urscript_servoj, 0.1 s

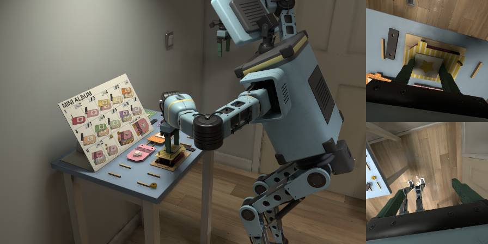R joints 12 137 32 108 -46 81 -144, 439 -305 286, 0 0 -100, 0 -100 0, 110. L joints 102 81 -74 126 87 -89 44, 388 381 56, -1 -1 -100, 1 100 -1, 57. Torso joints 356. Base. Camera -253 1552 813, 41 -80 -44, -89 -45 0
servoj([0.2162, 2.3922, 0.5532, 1.8910, -0.8093, 1.4199, -2.5152]) # right
rq_move(0) # right
servoj([1.7795, 1.4202, -1.2955, 2.2012, 1.5199, -1.5605, 0.7671]) # left
rq_move(123) # left
set_torso([0.356])
set_base([0.000, 0.000, 0.0000])

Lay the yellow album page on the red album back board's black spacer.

servoj([1.7551, 1.4180, -1.3082, 2.1980, 1.4946, -1.5331, 0.7667]) # left
rq_move(145) # left
set_base([0.000, 0.000, 0.0002])
